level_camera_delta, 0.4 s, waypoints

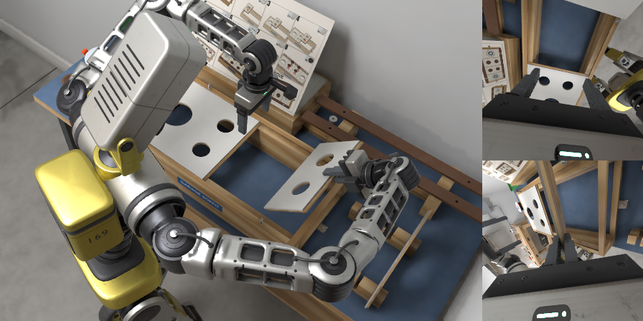R 253 1115 762, -58 68 44, 54 73 -42, 9. L 68 1073 902, 0 100 0, -61 0 -79, 84. Base. Camera 2208, 3 81 58, 100 -3 0

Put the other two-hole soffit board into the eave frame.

R422504560531500540491 L508491495500500500500 B500500500
